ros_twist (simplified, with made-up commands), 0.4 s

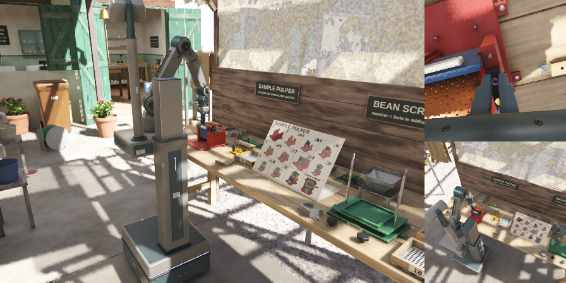R 90 -376 139, 0 0 -100, 99 -16 0, 8. Base. Camera -1581 695 652, 78 -54 -31, -57 -82 0

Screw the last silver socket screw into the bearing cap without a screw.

twist: {linear: {x: -0.001, y: 0.000, z: 0.000}, angular: {x: 0.00, y: 0.00, z: -2.17}}
gripper: {position: 0.000}
cmd_vel: {linear: {x: 0.000, y: 0.000}, angular: {z: 0.000}}
